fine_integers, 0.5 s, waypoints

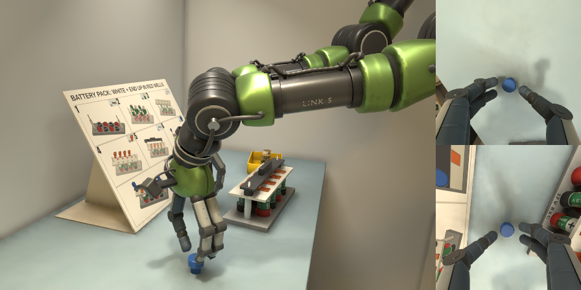R 647 -89 44, -17 0 -99, -98 3 17, 35, tips 0 -27 145, 12 25 147, -12 25 147. L 655 162 44, -11 14 -99, 62 -77 -17, 35, tips 0 26 146, 12 -26 147, -12 -26 147. Base. Camera 642 675 348, -3 -97 -25, -100 2 4
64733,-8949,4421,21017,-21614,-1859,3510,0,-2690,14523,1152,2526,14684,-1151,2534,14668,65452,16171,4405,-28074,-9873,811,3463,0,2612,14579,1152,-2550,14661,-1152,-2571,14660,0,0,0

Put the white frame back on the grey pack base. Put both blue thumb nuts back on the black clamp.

64840,-9102,2558,21022,-21620,-1853,1871,0,-1936,14520,1151,1423,14685,-1152,1596,14668,65417,16087,2589,-28078,-9871,812,1558,0,1491,14577,1151,-1611,14661,-1151,-1632,14659,10,3,1
